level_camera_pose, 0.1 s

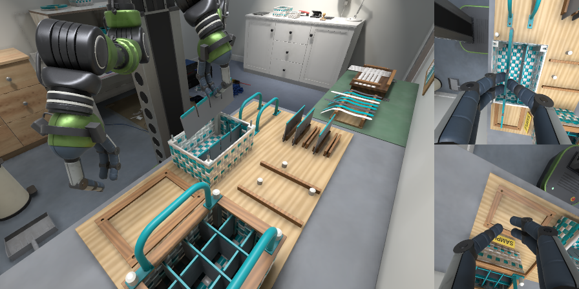R -234 310 277, 0 100 0, 17 0 99, 12, tips 0 -15 145, 12 14 147, -12 14 147. L -14 254 537, -4 99 11, 77 10 -63, 0, tips 0 7 145, 12 -8 146, -12 -8 146. Base. Camera 1273, -2 64 77, 100 3 0
R442578319500600500517500599012t500500500i500500500m500500500 L496563384496599511577510437000t500500500i500500500m500500500 B500500500

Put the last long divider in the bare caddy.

Rt500499500 L494567384495599512577511437000t500485493i500513494m500512495
